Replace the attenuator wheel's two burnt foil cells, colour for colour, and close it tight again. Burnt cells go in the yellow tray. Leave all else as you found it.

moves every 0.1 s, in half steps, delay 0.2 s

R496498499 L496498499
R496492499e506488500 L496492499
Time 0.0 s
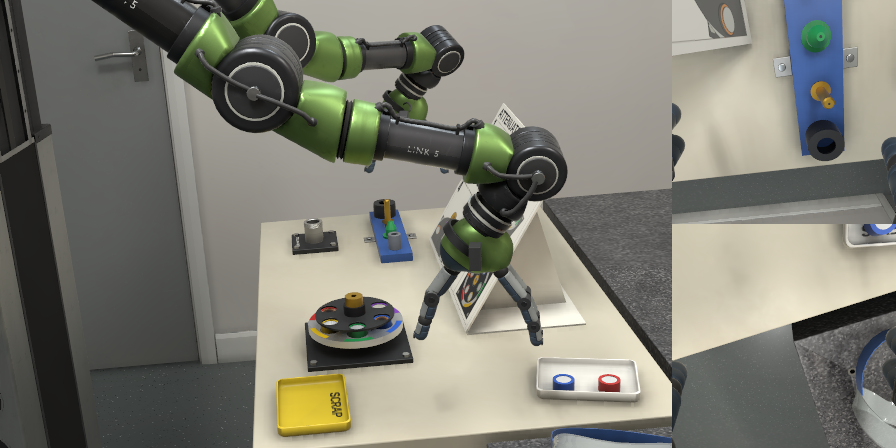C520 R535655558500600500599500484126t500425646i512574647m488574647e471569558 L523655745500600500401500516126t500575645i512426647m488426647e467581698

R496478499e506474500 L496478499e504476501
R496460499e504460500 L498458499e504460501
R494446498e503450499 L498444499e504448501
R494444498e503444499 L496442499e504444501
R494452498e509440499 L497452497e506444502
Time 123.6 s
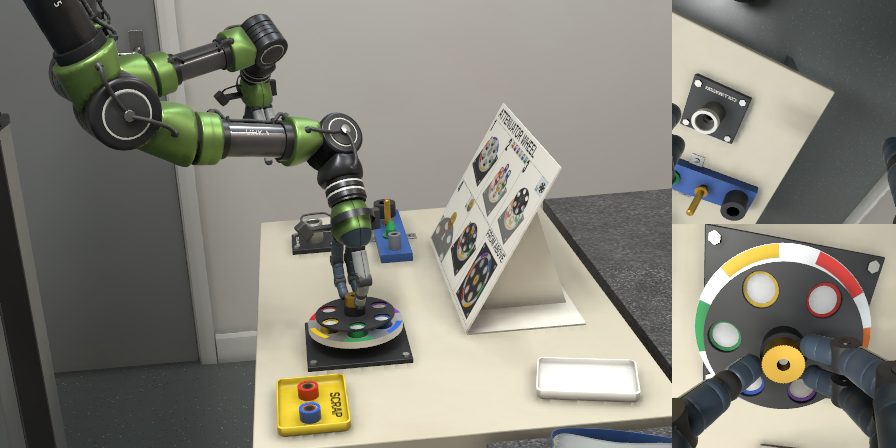C520 R495668624498600500459499591024t500478646i512519646m488518646e416584601 L451643754500600500459500591126t500575645i512426647m488426647e385589692

R498498499501494496500t500510495i500491496m500492497
R498500499503564499500t500517492i500485494m500487495
R498498499502616501500t500517493
R498498499500642500500i500486495m500487495
R496498500498652499500m500488496
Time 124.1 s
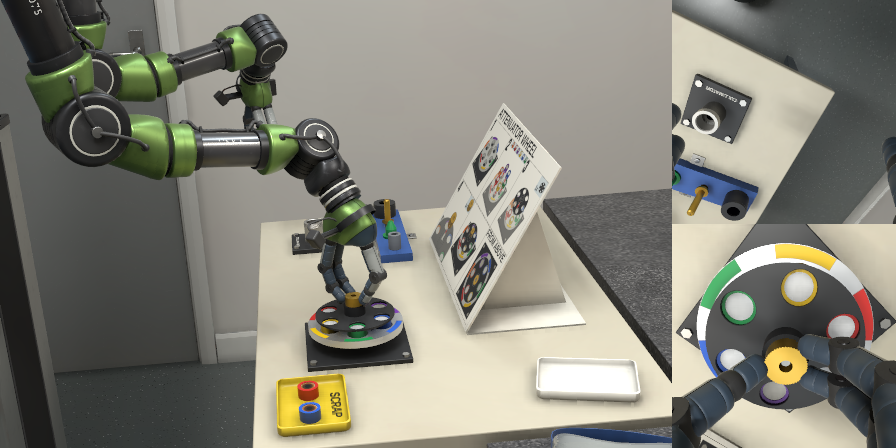C520 R495668624500600500422500563019t500481644i512518646m488517646e409587597 L451643754500600500459500591126t500575645i512426647m488426647e385589692

R496498500497654501500
R496496500499654502500
R496496500499654502500
R496498500499652502500
R497498503499652502500
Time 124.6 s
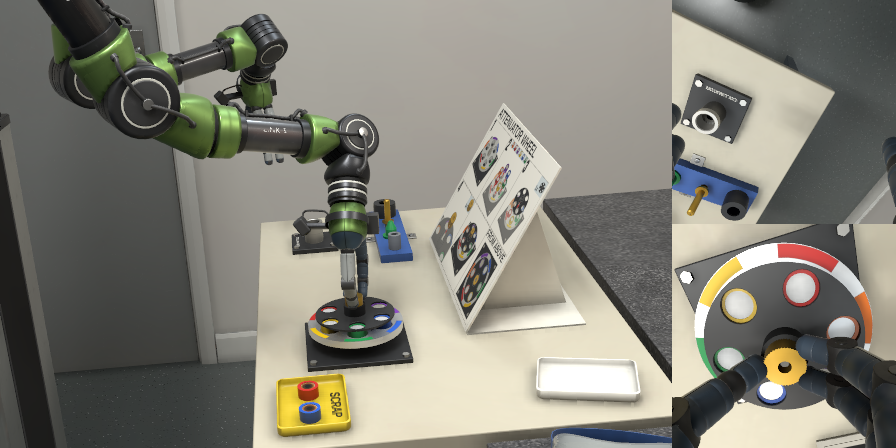C520 R494668624501600501523499597018t500481644i512516646m488515645e426580605 L451643754500600500459500591126t500575645i512426647m488426647e385589692

R497496503501652503500
R497496503501654503500
R497496503503624503500
R497496503501576503500
hold
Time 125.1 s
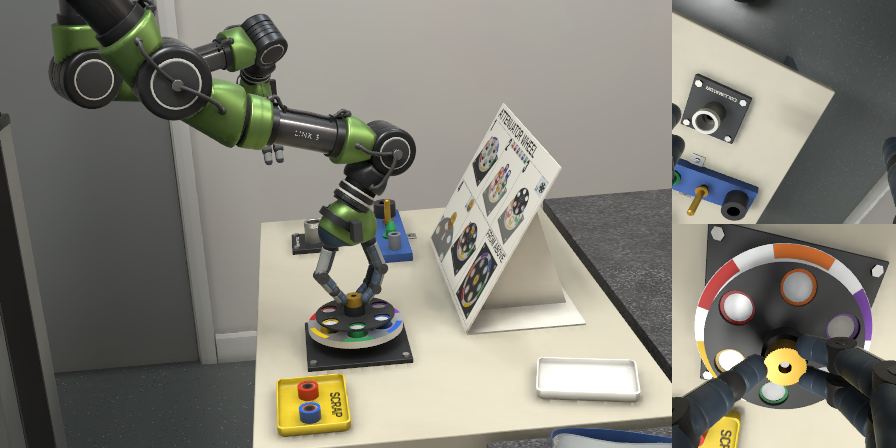C520 R494668624501600499593499535018t500481644i512516646m488516646e437575603 L451643754500600500459500591126t500575645i512426647m488426647e385589692

R497496503502510501500
hold
hold
R497498503502524501500t500519492i500485494m500485494
R497496503500548500500t500522490i500482493m500482493
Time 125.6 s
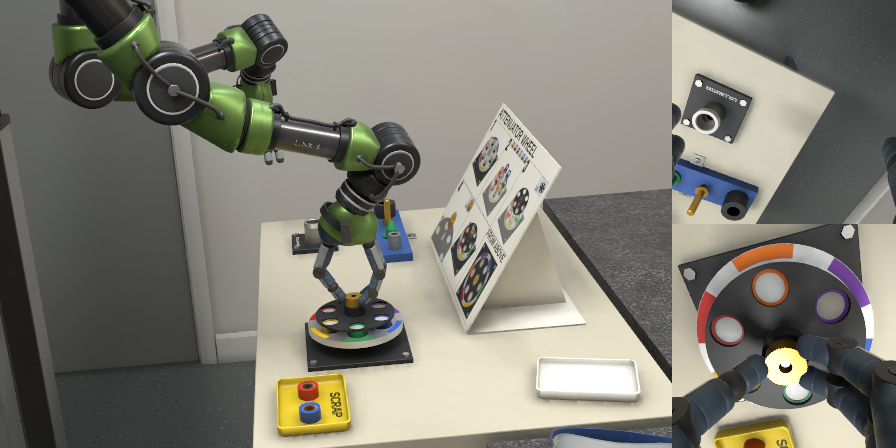C520 R494668624500600499600500492018t500481644i512517646m488516646e436576600 L451643754500600500459500591126t500575645i512426647m488426647e385589692

R497496503500566500500
R497496503501572498500t500522490m500482492
R499496504503574499500i500481492
R499496504503576499500
R499496504502576501500
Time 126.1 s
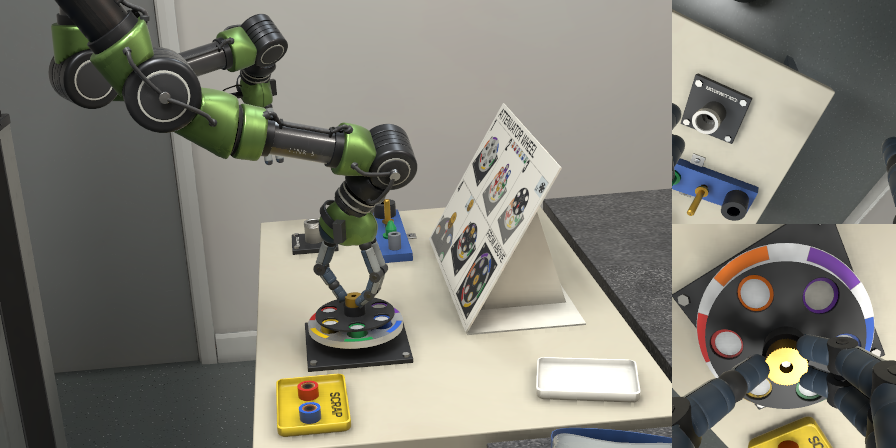C520 R494668624500600499592500461017t500482644i512517646m488516646e433578598 L451643754500600500459500591126t500575645i512426647m488426647e385589692

R499496504502576501500
R499496504502576501500
R499496504501574498500
R497496501501560498500m500479491
R497496501501544498500
